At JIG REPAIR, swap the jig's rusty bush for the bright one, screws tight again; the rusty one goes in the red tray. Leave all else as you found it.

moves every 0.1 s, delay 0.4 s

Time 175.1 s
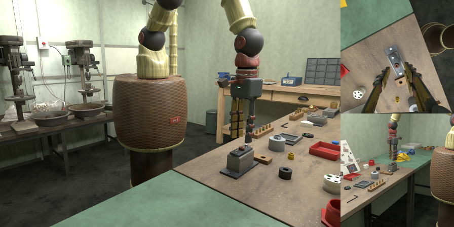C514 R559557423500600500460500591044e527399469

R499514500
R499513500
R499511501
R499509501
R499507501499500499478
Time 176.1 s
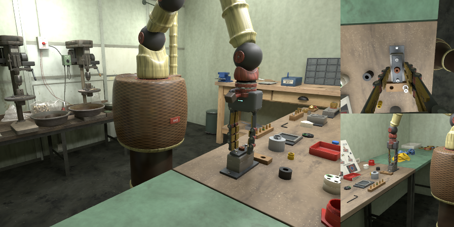C514 R559568422500600500430500572044e529406465

hold
hold
hold
hold
R499497500
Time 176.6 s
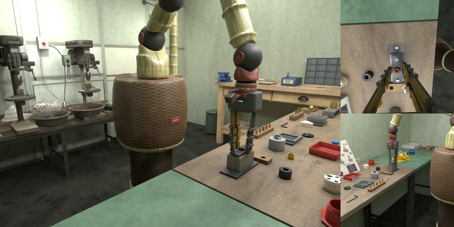C514 R559568422500600500430500572032e530406465

R499494501
R499492501
R499492501
hold
R499494501
hold
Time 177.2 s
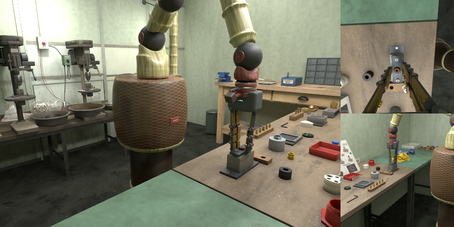C514 R559567422500600500430500572032e529406465

hold
hold
R499496501
R499493501
R499489501
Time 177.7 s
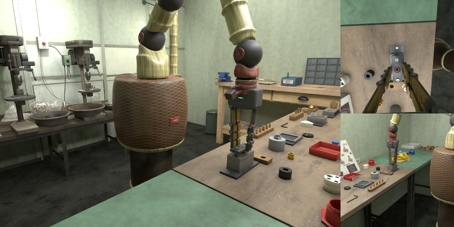C514 R559565422500600500430500572032e529405466

R498486501
R495483504
R491482508
R483488518
R475496526
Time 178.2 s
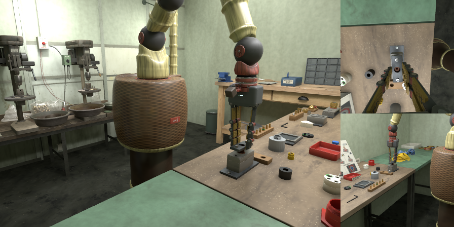C514 R559562423500600500430500572032e528402467

R472504529
R474509526
R482517518
R490523510
R496527504
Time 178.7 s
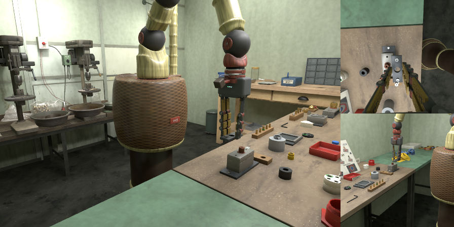C514 R551558431500600500430501572032e524396472

R498528502
R499526501
R499523501
R499517501
R499509501
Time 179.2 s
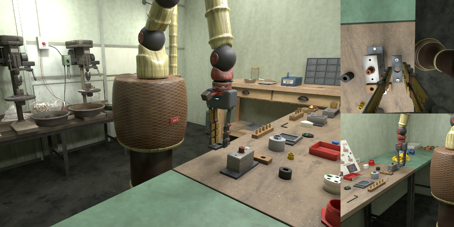C514 R544572438500600500430500572032e526403466

R499504500
R499504501
R499504501
R499504501
hold
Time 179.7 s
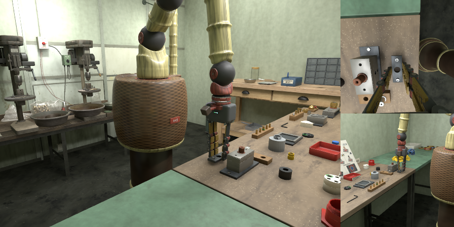C514 R544580438500600500430500572032e528410462

hold
hold
R500499500
R500499500500500500510
R499498501500500500508
